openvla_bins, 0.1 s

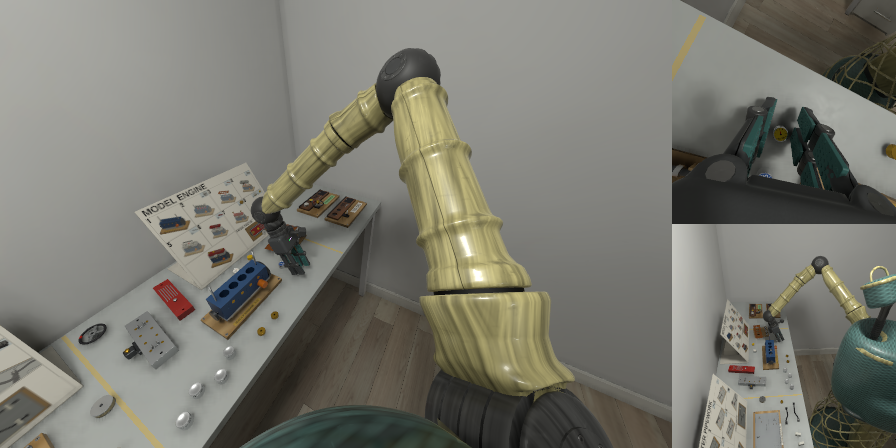R -128 146 783, 36 81 46, -32 57 -76, 31. Base. Camera 622, 0 -80 -60

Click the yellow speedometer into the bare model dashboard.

128 128 128 128 128 128 0 128 128 128
